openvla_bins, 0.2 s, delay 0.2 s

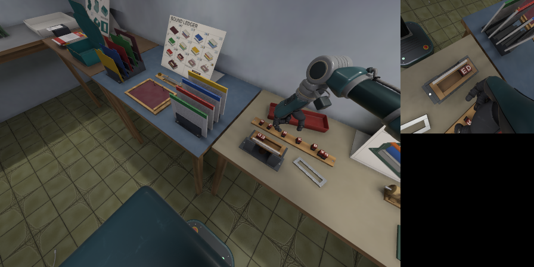R 330 -18 549, 45 67 58, -81 4 58, 30, tips 15 16 124, 15 78 125, 6 44 74, -10 41 65, -21 39 59. Base. Camera 570, 0 -59 -81

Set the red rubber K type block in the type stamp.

143 130 133 150 163 177 79 128 128 128 128 128 128 128 128 128 128 128 128 128 128 128 128 128 128
